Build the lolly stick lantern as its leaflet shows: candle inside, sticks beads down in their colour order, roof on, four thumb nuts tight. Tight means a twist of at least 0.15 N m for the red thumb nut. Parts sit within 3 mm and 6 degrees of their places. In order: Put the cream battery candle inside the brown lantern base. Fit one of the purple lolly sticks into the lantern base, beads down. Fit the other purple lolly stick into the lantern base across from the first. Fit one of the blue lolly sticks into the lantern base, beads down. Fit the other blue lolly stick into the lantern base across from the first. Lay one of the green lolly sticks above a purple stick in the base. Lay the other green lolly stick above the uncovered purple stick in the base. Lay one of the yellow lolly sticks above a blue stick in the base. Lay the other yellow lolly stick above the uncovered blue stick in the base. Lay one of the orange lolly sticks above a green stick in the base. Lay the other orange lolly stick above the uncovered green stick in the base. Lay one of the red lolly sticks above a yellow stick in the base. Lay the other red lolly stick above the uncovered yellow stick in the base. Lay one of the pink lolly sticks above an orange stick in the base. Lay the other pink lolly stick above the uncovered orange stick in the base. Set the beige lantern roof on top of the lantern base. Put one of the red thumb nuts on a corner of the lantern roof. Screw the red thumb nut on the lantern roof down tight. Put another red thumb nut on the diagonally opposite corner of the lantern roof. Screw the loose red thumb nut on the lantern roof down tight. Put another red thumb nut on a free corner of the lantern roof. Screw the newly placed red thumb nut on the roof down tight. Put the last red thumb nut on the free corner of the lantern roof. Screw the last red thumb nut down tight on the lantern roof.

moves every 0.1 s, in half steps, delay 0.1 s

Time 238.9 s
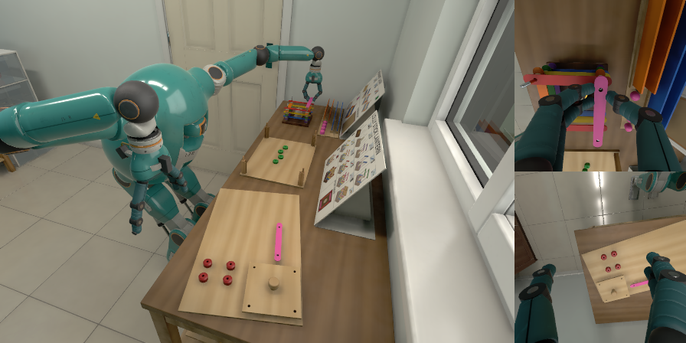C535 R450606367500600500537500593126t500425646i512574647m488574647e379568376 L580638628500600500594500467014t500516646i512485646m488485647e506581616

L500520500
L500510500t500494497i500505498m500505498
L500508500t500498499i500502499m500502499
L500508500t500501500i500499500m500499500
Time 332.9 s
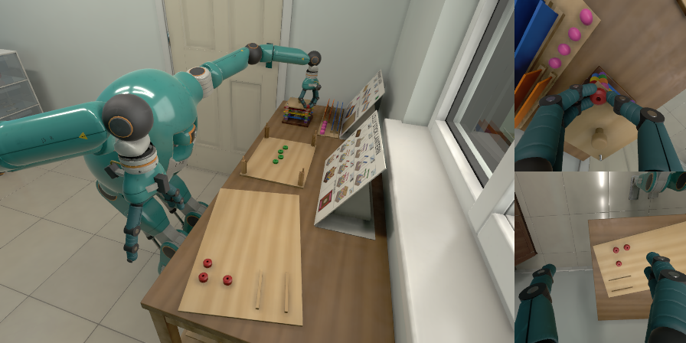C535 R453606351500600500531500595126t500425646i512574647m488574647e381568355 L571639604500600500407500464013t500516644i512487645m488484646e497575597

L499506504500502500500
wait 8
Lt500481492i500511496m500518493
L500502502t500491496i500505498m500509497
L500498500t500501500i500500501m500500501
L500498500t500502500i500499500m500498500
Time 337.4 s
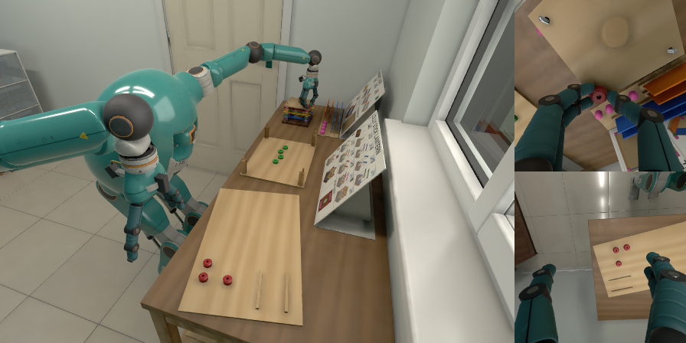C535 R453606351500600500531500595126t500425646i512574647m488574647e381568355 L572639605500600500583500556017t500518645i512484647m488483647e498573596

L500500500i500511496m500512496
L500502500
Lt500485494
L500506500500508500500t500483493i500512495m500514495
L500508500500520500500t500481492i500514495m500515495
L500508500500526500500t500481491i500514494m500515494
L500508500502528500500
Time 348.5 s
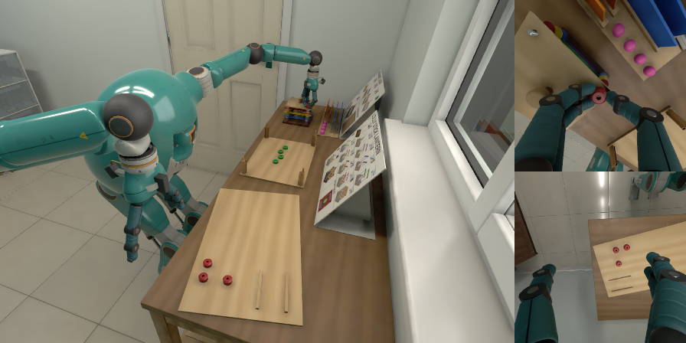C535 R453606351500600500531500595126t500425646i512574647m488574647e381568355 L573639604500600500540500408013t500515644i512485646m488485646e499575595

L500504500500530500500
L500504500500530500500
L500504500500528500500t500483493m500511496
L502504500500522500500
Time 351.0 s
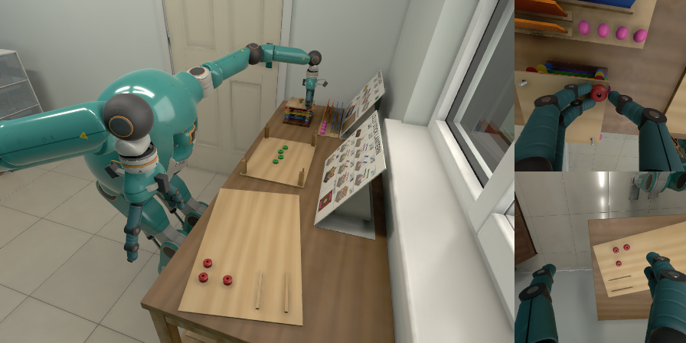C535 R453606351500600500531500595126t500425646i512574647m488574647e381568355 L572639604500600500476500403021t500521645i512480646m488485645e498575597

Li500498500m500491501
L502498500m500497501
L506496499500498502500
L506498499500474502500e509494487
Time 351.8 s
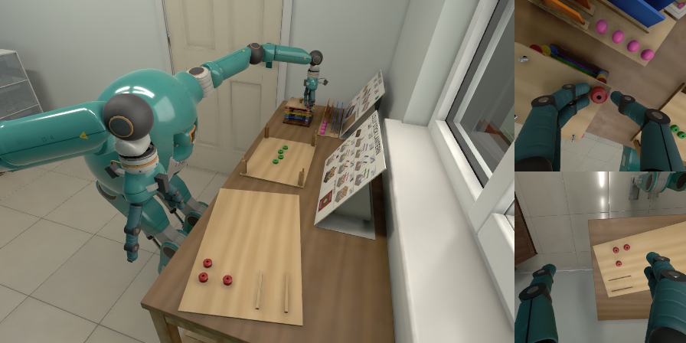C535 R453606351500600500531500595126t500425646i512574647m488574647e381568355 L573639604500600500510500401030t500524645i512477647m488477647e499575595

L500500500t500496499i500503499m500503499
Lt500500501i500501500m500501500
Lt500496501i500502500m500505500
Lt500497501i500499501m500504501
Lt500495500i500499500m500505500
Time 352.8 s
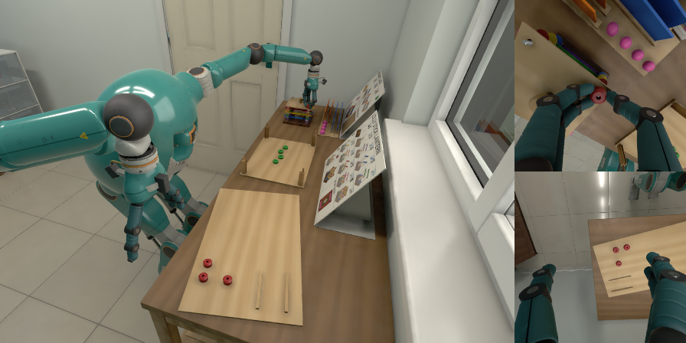C535 R453606351500600500531500595126t500425646i512574647m488574647e381568355 L574639604500600500531500405014t500516645i512484645m488485646e499575595

hold
L500500500m500515494
hold
L500502500500508500500
L500504500500520500500
L500506500500526500500
L500504500500526500500
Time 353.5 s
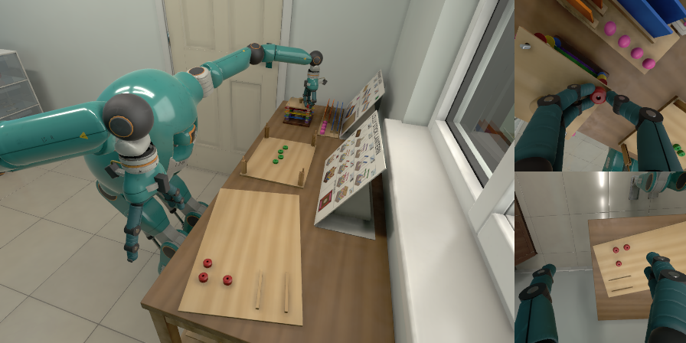C535 R453606351500600500531500595126t500425646i512574647m488574647e381568355 L574639604500600500524500403013t500515645i512485645m488485646e500575595

L500504502500528500500i500513495
L500504502500528500500t500481491m500515494
L500504500500528500500
L500504500500528500500
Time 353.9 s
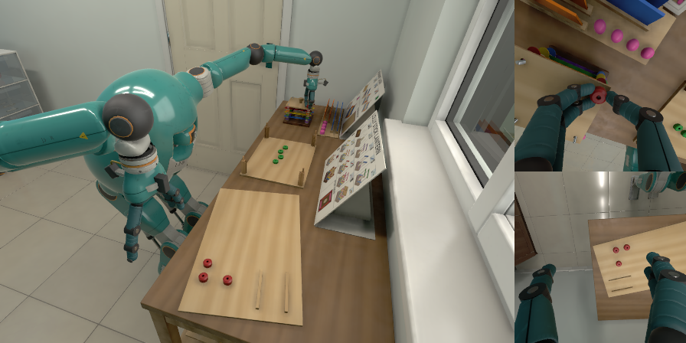C535 R453606351500600500531500595126t500425646i512574647m488574647e381568355 L573639604500600500504500400012t500515644i512485645m488486645e499575595

L502504500500520500500
hold
L502502500
Li500515494m500512495
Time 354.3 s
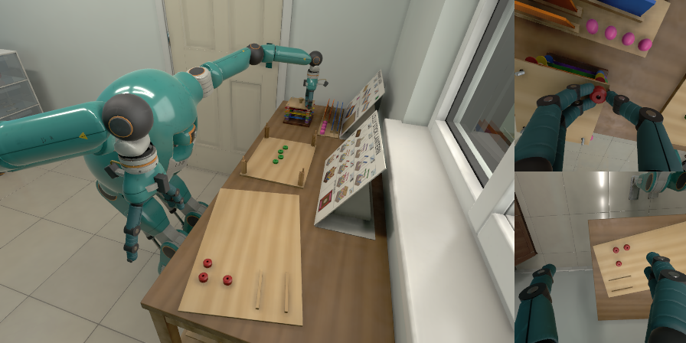C535 R453606351500600500531500595126t500425646i512574647m488574647e381568355 L573639604500600500492500400013t500515644i512484645m488487645e499575595

L502504500500504500500
L502502500500514500500
L504502501500526500500
L504504501500532500500
L502502500500532498500i500517494
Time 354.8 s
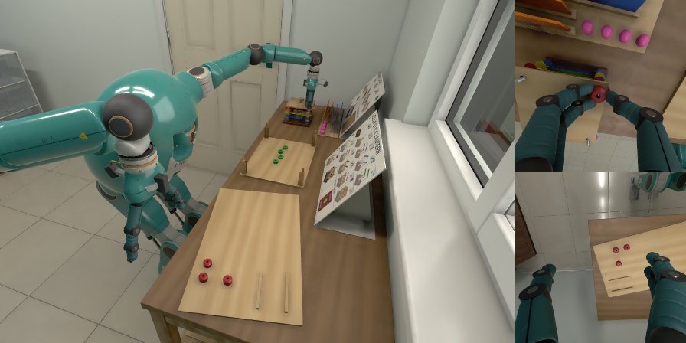C535 R453606351500600500531500595126t500425646i512574647m488574647e381568355 L573639604500600500480500402012t500515644i512483646m488489645e499575595

L500502500500532500500t500480490i500519493m500509496
L500502500500532500500
L502502500500522500500t500481491m500506498
L502502498
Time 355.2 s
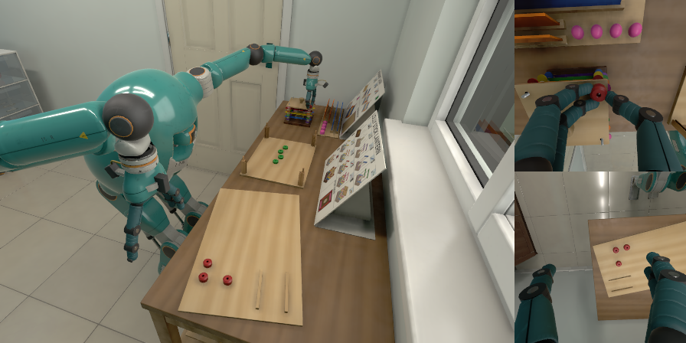C535 R453606351500600500531500595126t500425646i512574647m488574647e381568355 L573639604500600500460500408010t500514644i512482646m488492644e499576596

hold
Lm500503499
Lt500484493i500517494
L500500498t500493497i500507498m500501499
L500498500t500501500i500499500m500499500
Lt500502500i500499500m500498500
Lt500503500i500498500m500497500
Lt500504500i500497500m500496500
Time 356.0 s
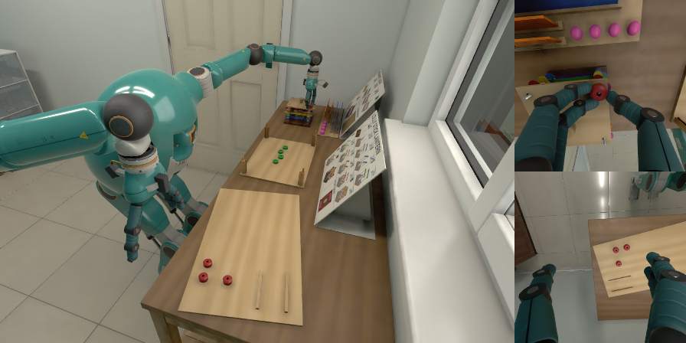C535 R453606351500600500531500595126t500425646i512574647m488574647e381568355 L573639605500600500457500410014t500517645i512480646m488491644e499576596

L500500500t500506500i500495500m500489501
Lt500505501m500486502
Li500499500m500485502
L500488500t500502501m500493502
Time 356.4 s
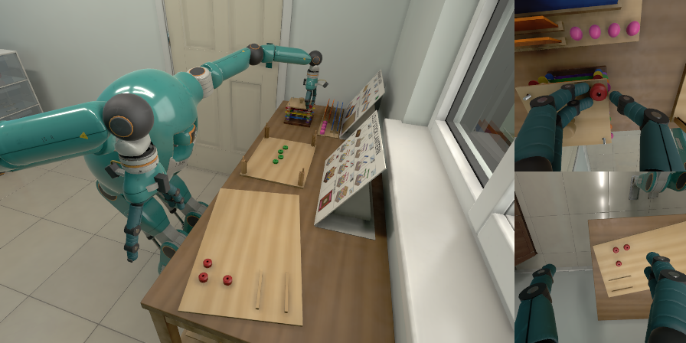C535 R453606351500600500531500595126t500425646i512574647m488574647e381568355 L573639605500600500457500410027t500522645i512475646m488480645e499576596

L500468500m500499501
L497448495500498500500e494478497
L492432486500496500500
L483442462500488500500
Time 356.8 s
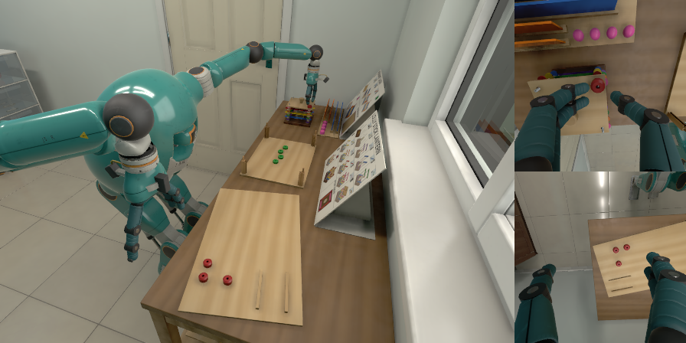C535 R453606351500600500531500595126t500425646i512574647m488574647e381568355 L573631604500600500458500409030t500523646i512476646m488476647e498573595

L470472433500476502500
L459494415500468502500
L457500406500466500500
L455500404500466500500
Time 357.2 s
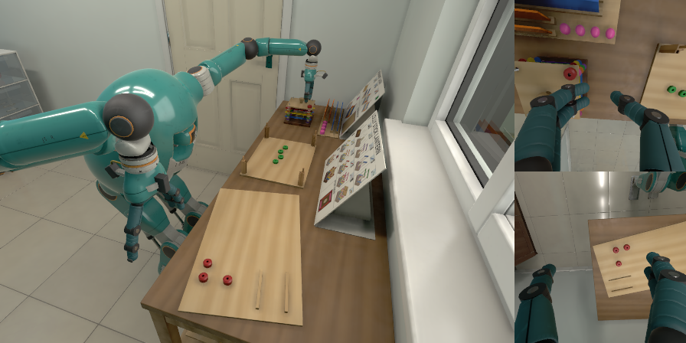C535 R453606351500600500531500595126t500425646i512574647m488574647e381568355 L566625589500600501476501403030t500523646i512476646m488477647e493570599

L456502402498466502500
L456504402498466502500
L456504402498464502500
L458502402498464502500
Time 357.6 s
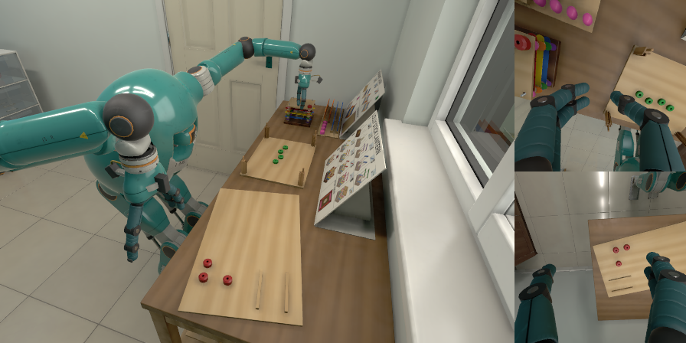C535 R453606351500600500531500595126t500425646i512574647m488574647e381568355 L556625567500600501501501400030t500523646i512476646m488477647e489570602

L458502402500466502500e513488486
L457502404500466502500e518482479
L455502404498464502500
L455502404498464502500
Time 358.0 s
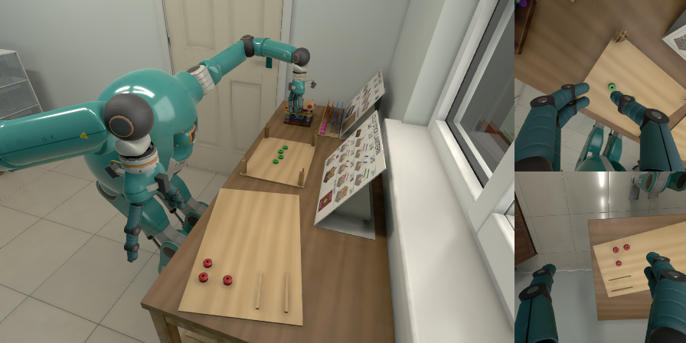C535 R453606351500600500531500595126t500425646i512574647m488574647e381568355 L547626548500600501524501403030t500523646i512476646m488477647e492567599

L455502404500466500500
L458502402500466500500
L458502402498466502500
L455502404498466502500e535476444
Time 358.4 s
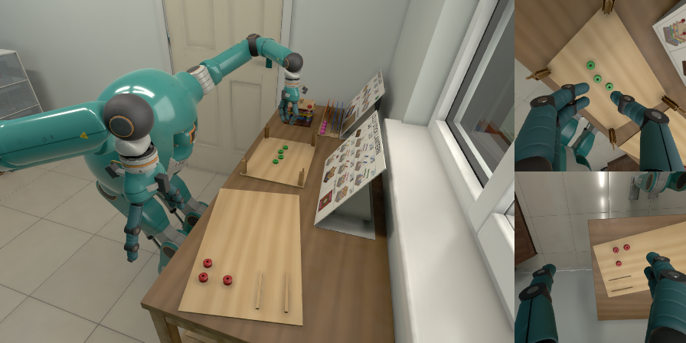C535 R453606351500600500531500595126t500425646i512574647m488574647e381568355 L538626527500600501548500412030t500523646i512476646m488477647e499564591

L455502404500464500500e537476436
L456502402500464500500e538480430
L455504404498466502500e533478425
L457502404498466502500e530478418
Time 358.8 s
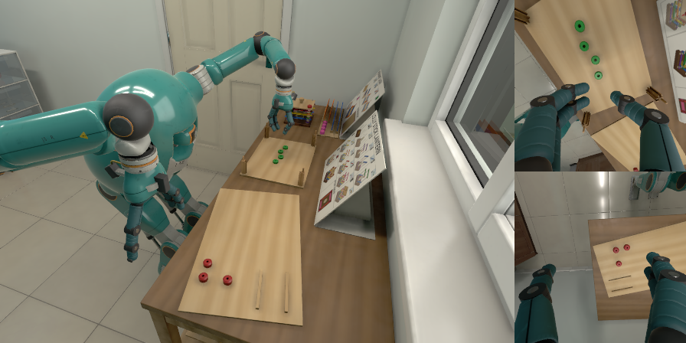C535 R453606351500600500531500595126t500425646i512574647m488574647e381568355 L528627505500600501570500428030t500523646i512476646m488477647e508560576

L457502404500466500500
L456502402500466500500
L455502404498466500500
L455504404498466500500e508484404
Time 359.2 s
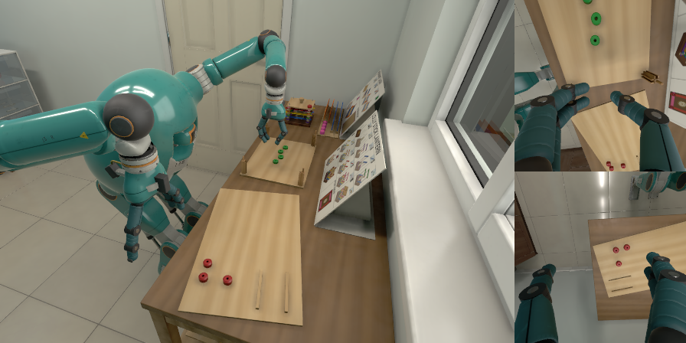C535 R453606351500600500531500595126t500425646i512574647m488574647e381568355 L517627481500600501587500451030t500523646i512476646m488477647e514555557

L457506404500466502500e501484400
L457508404500466502500
L457512404498466500500
L455514404498466500500
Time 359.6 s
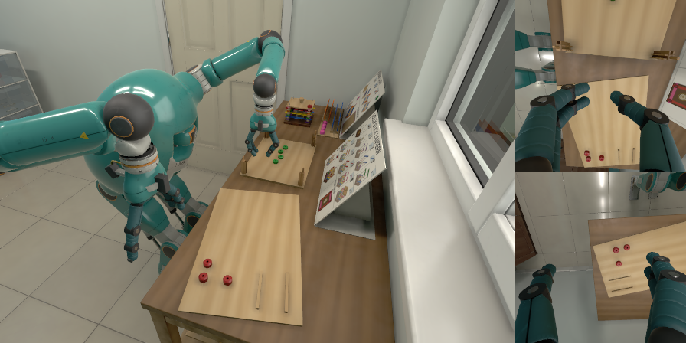C535 R453606351500600500531500595126t500425646i512574647m488574647e381568355 L508629463500600501596501472030t500523646i512476646m488477647e515553534

L457516404498466500500
L457516404498466500500
L455518404500466500500
L457518406500466500500e459510407
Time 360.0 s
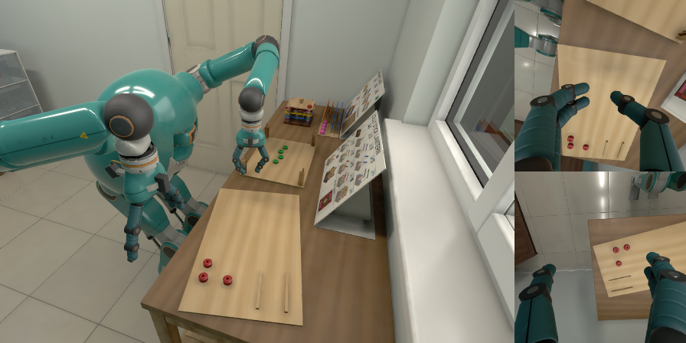C535 R453606351500600500531500595126t500425646i512574647m488574647e381568355 L497632439500600501600500501030t500523646i512476646m488477647e510554512

L457518404498466500500e453514407
L457516404498468500500
L457518406498468500500
L457518406498466500500
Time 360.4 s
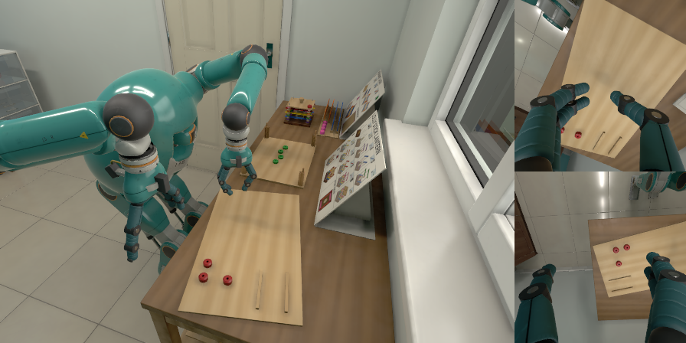C535 R453606351500600500531500595126t500425646i512574647m488574647e381568355 L489636420500600501597500524030t500523646i512476646m488477647e500558491

L457518406498466500500
L464516422498472500500
L474510444498482500500
L488504469498490500500
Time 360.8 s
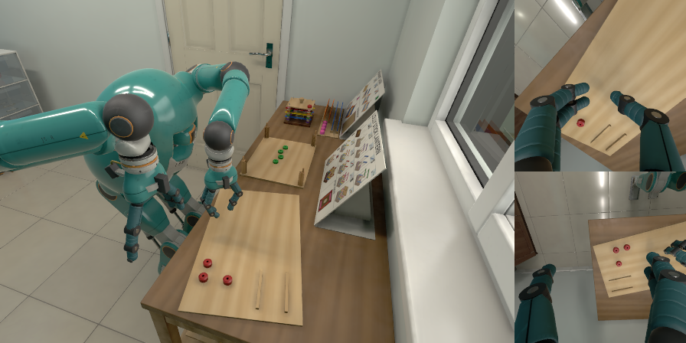C535 R453606351500600500531500595126t500425646i512574647m488574647e381568355 L479640399500600501588500548030t500523646i512476646m488477647e485567473

L496502489
hold
L500500500500500500500
hold
L500500500
B500498500
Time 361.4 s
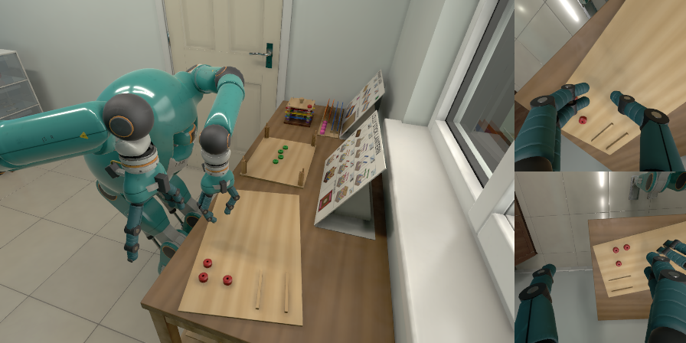C535 R453606351500600500531500595126t500425646i512574647m488574647e381568355 L478640396500600500586500551030t500523646i512476646m488477647e481570470

B500492500
B500484500
B500476499
B500471499
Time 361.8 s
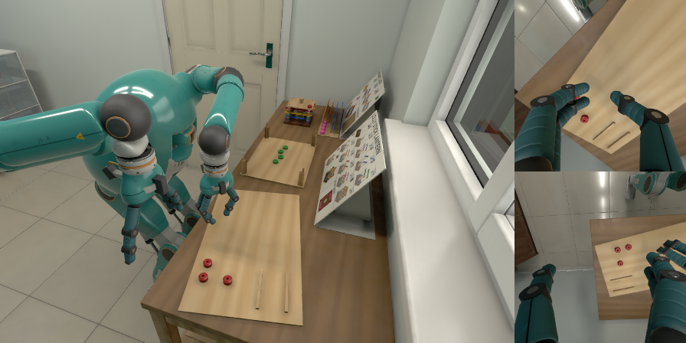C535 R452606349500600500531500595126t500425646i512574647m488574647e380568352 L477640395500600500586500551030t500523646i512476646m488477647e480570467

B500469499
B500470500
B500473500
B500478499
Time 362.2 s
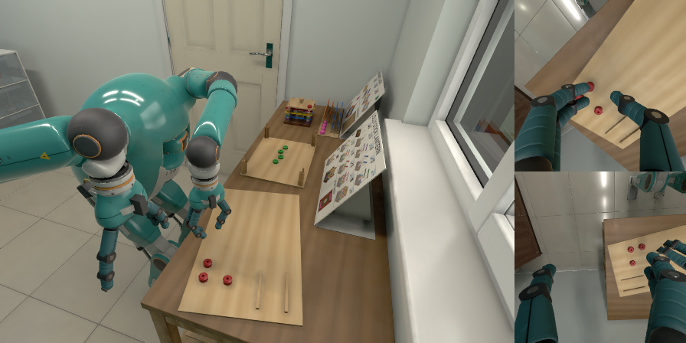C535 R447606335500600500531500595126t500425646i512574647m488574647e375568339 L473640380500600500586500550030t500523646i512476646m488477647e476570454

B500484499
B500492500
hold
hold
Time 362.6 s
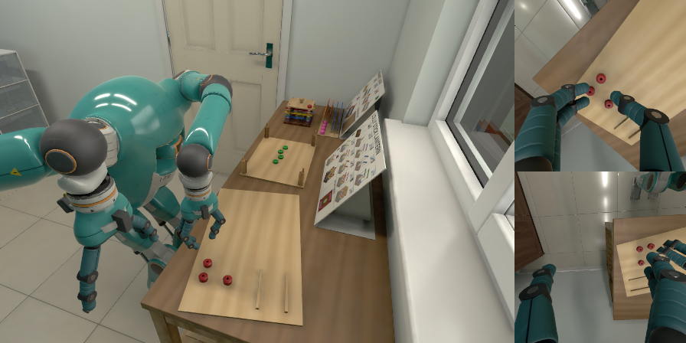C535 R445606327500600500531500595126t500425646i512574647m488574647e373568332 L470640373500600500586500550030t500523646i512476646m488477647e473570447

L502512502 B500500500
L502528498
L502548498
L504562501500498500500
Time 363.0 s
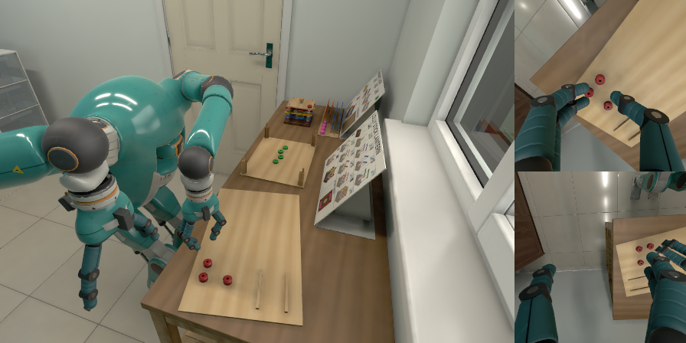C535 R445606328500600500531500595126t500425646i512574647m488574647e373568333 L470643373500600500586500550030t500523646i512476646m488477647e474571447

L504552503
L504534501
L502518500
hold
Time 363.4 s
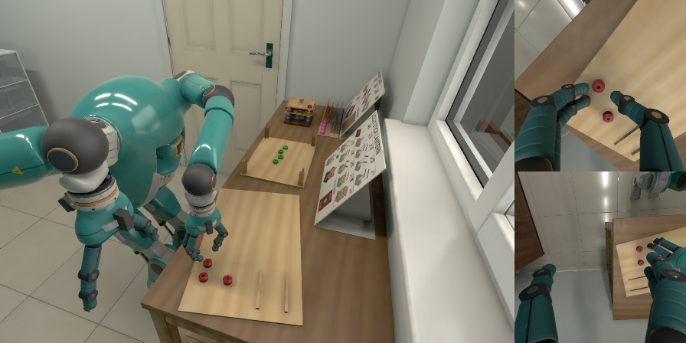C535 R445606328500600500531500595126t500425646i512574647m488574647e373568332 L471654374500600500586500551030t500523646i512476646m488477647e475577446

hold
hold
hold
L498510498
L498522498
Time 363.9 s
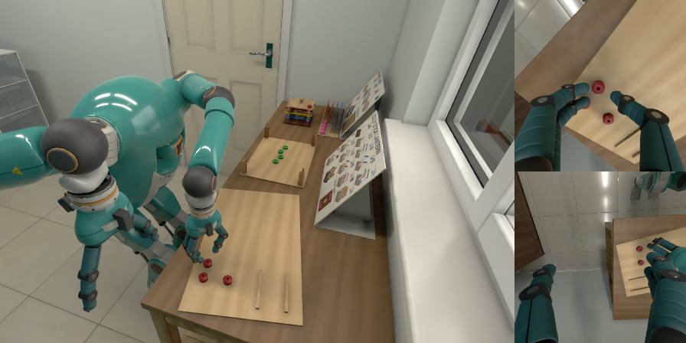C535 R445606328500600500531500595126t500425646i512574647m488574647e373568332 L471655374500600500586500551030t500523646i512476646m488477647e475577446

L500534498
L502538498t500495500i500503501m500504500
L500528500i500504501m500505500
L498516500t500495500i500504500m500505500
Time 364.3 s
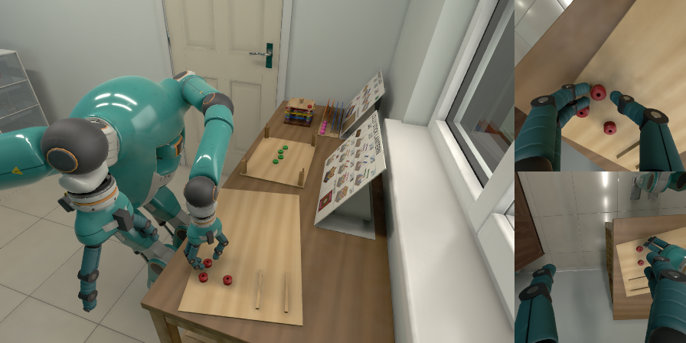C535 R445606328500600500531500595126t500425646i512574647m488574647e373568332 L471661373500600500586500551029t500523646i512477646m488477647e474582445

L500506500t500496500i500506500m500505500
Lt500497499i500503499m500502499
Lt500492497i500507498m500506498
L500500500t500489496i500507497m500508497
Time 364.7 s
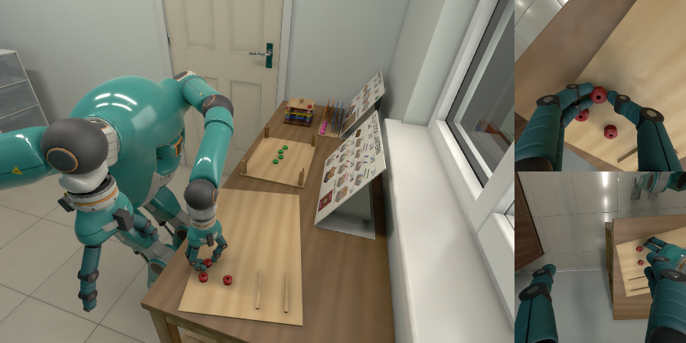C535 R445606328500600500531500595126t500425646i512574647m488574647e373568332 L471663373500600500586500551018t500517645i512482647m488483646e474583445

Lt500491497i500506498m500507498
Lt500493498
Lt500494498i500504499
hold
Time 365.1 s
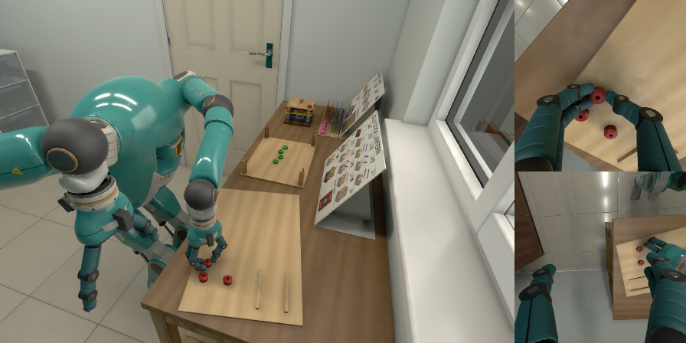C535 R445606328500600500531500595126t500425646i512574647m488574647e373568332 L471663373500600500586500551015t500515645i512484646m488483646e474583445

L500498500t500495498i500503499m500506498
L500484500
L503466507500498500500
L509454528500492500500
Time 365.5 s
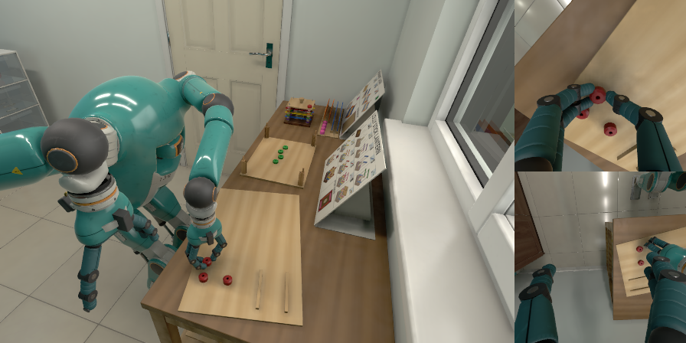C535 R445606328500600500531500595126t500425646i512574647m488574647e373568332 L471661373500600500586500551015t500515645i512484646m488483646e474582445

L515452552500486500500m500505498
L523456572500480500500m500506498
L527462585500476500500
L528464589502474502500t500494498
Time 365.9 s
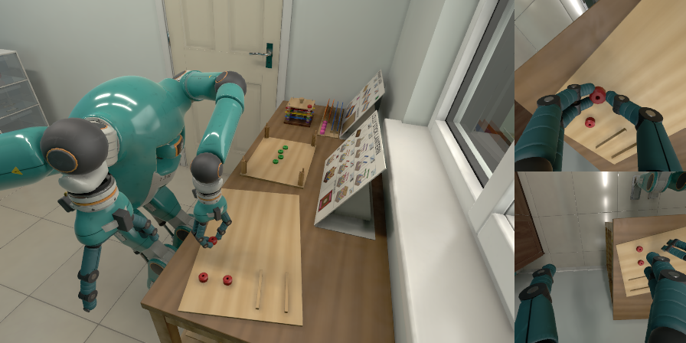C535 R445606328500600500531500595126t500425646i512574647m488574647e373568332 L474652383501600500581500559014t500515645i512484646m488483646e483569454

L526466588502476502500m500507498
L528468589502476500500
L528466589502474500500
L528466589502476500500
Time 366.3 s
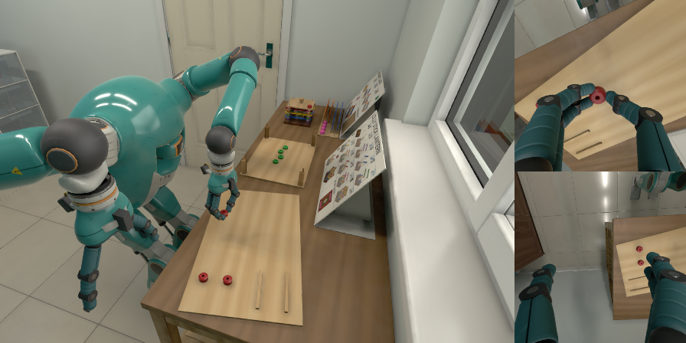C535 R445606328500600500531500595126t500425646i512574647m488574647e373568332 L481643405500600500566500575014t500515645i512485645m488483646e493555470

L528466587502478500500
L526466586502478500500
L525468582502480500500e505462578
L521476563500482500500e500470561
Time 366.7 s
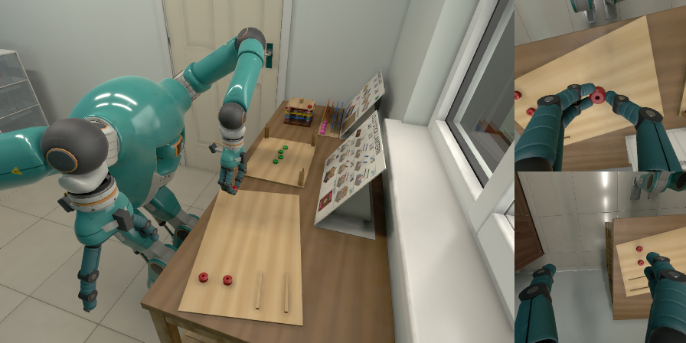C535 R445606328500600500531500595126t500425646i512574647m488574647e373568332 L487636425500600500552500585014t500515645i512485645m488483646e497545489

L512484541500484500500
L506492520502490500500
Lt500495498i500502500
hold
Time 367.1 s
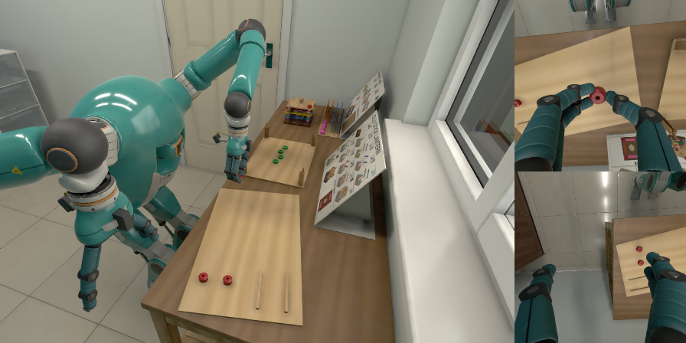C535 R445606328500600500531500595126t500425646i512574647m488574647e373568332 L490633433500600500543500590014t500515645i512484646m488483646e497540499

Lm500506498
hold
B500503500
B500509500
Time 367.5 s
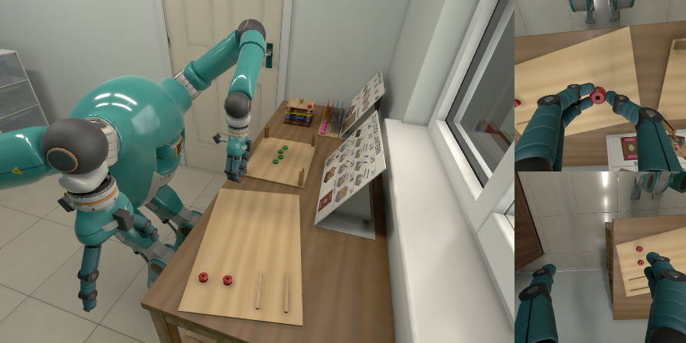C535 R445606328500600500531500595126t500425646i512574647m488574647e373568332 L490633433500600500543500590015t500515645i512484646m488483646e497540499

B501516500
Lt500495498 B501523500
B501528500
B501531500
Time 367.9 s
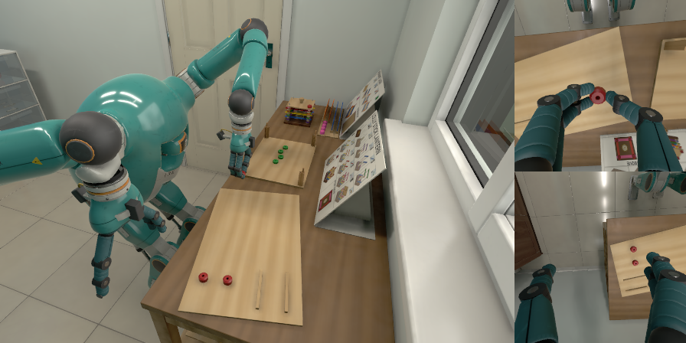C535 R448606335500600500531500595126t500425646i512574647m488574647e375568338 L492633440500600500543499590015t500515645i512484646m488483646e500540504

B501532501
B501533501
B501533500
B501531500
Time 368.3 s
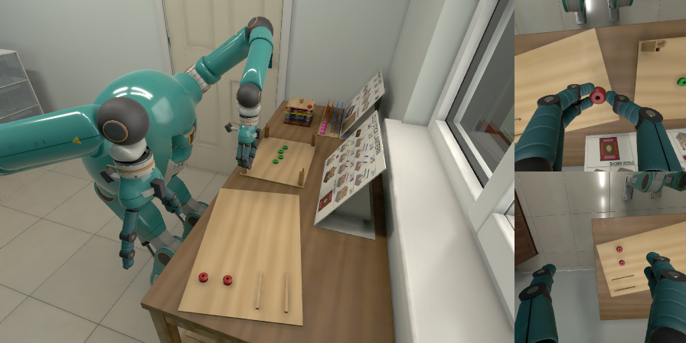C535 R453606349500600500531500595126t500425646i512574647m488574647e380568352 L498633454500600500543500590015t500515645i512484646m488483646e504540518

B501527500
B501523500
B501517500
B501511500
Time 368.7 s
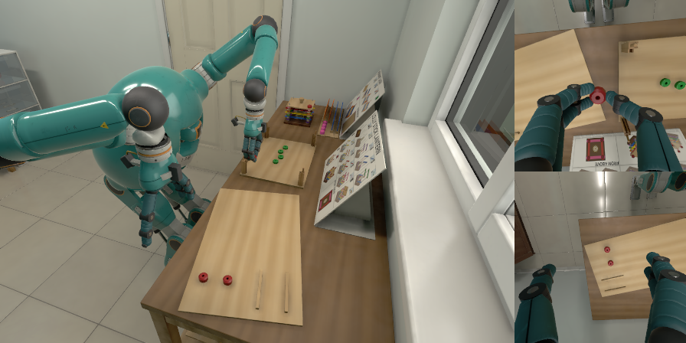C535 R457606360500600500531500595126t500425646i512574647m488574647e385568363 L502633465500600500543500590015t500515645i512484646m488483646e509540530

hold
hold
hold
L507500518500504500500 B500501500
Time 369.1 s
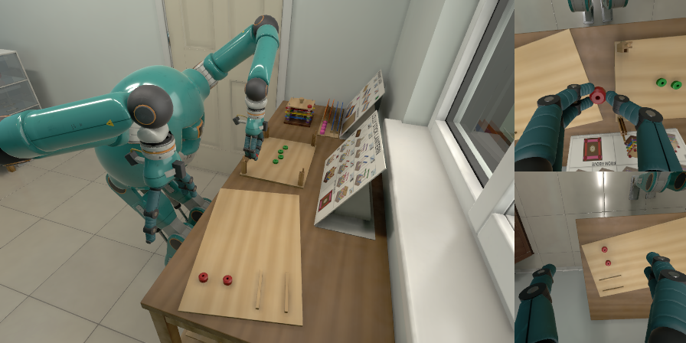C535 R458606361500600500531500595126t500425646i512574647m488574647e386568366 L502633466500600500543500590015t500515645i512484646m488483646e510540532

L516500542500508500500
L528498568
L534498588
L536498597
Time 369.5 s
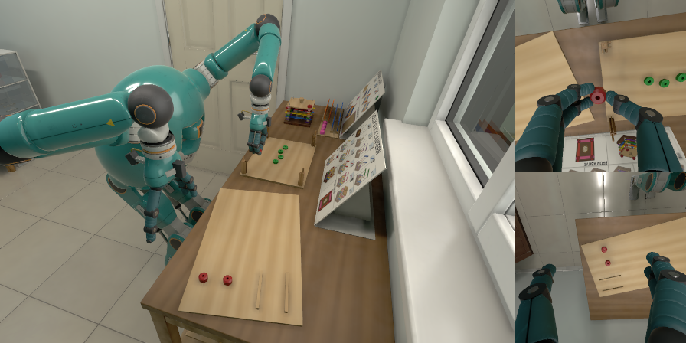C535 R458606362500600500531500595126t500425646i512574647m488574647e386568366 L506633475500600500546500589015t500515645i512484646m488483646e512540541

L538498599500498500500e506516609
L538498601500494500500e505532613
L538498601502492500500e500544616
L538498601502488500500e487542612
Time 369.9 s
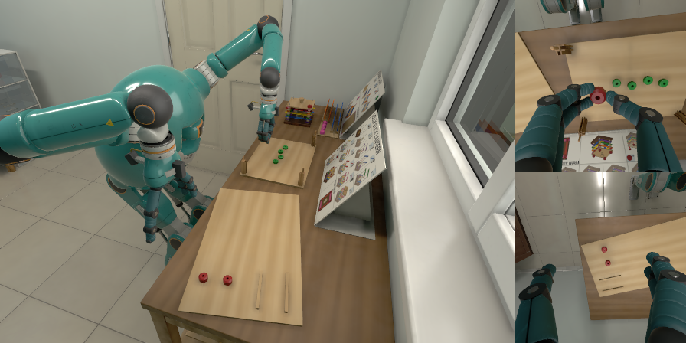C535 R458606362500600500531500595126t500425646i512574647m488574647e386568366 L515632499500600499544501590015t500515645i512484646m488483646e513544566

L536498601502486500500e478544606
L534498600502480498500e470546602
L534500600502474498500e462542594
L536498601500470500500e452542591
